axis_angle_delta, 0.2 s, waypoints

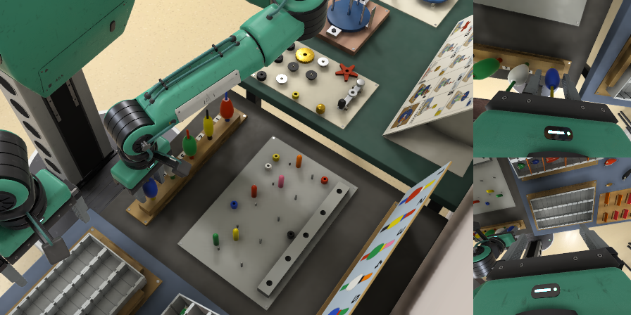R 452 -344 1063, 0 0 -100, 0 -100 0, 110. L 385 -115 827, 0 0 -100, 0 -100 0, 44. Base. Camera 858 -423 1797, -33 41 -85, 79 61 -2

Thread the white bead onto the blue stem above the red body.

right position: 0.0 0.0 0.0; rotation: -0.86 -0.51 0.00 0.1
left position: 0.0 0.0 1.9
base: 0.0 0.0 0.0
